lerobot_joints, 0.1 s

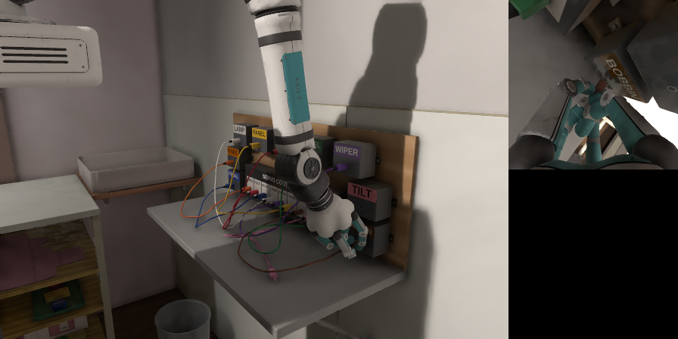R joints 18 75 96 -23 -28 96, 640 -142 53, 59 0 -81, -1 -100 -1, 13, tips 0 -9 144, -20 6 98, 10 15 149, -9 14 144, 10 3 129. Torso joints 970. Base. Camera 69 -670 415, 51 83 -24, 85 -53 -2
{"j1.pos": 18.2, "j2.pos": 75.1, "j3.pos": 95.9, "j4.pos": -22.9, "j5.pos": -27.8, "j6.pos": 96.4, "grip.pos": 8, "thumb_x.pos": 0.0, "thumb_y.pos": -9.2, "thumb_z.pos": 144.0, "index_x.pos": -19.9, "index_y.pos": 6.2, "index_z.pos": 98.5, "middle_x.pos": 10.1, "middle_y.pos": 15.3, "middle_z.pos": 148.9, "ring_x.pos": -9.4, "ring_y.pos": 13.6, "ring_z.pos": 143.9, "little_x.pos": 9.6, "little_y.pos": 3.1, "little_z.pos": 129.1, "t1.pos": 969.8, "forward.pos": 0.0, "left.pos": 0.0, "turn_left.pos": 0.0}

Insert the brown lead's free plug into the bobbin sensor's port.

{"j1.pos": 18.3, "j2.pos": 75.1, "j3.pos": 95.9, "j4.pos": -23.1, "j5.pos": -27.7, "j6.pos": 96.6, "grip.pos": 0, "thumb_x.pos": 0.0, "thumb_y.pos": 2.7, "thumb_z.pos": 136.6, "index_x.pos": -19.9, "index_y.pos": 6.1, "index_z.pos": 98.7, "middle_x.pos": 7.1, "middle_y.pos": 9.3, "middle_z.pos": 145.9, "ring_x.pos": -5.4, "ring_y.pos": 7.5, "ring_z.pos": 140.1, "little_x.pos": 8.6, "little_y.pos": 3.1, "little_z.pos": 130.1, "t1.pos": 969.8, "forward.pos": 0.0, "left.pos": -0.1, "turn_left.pos": 0.0}
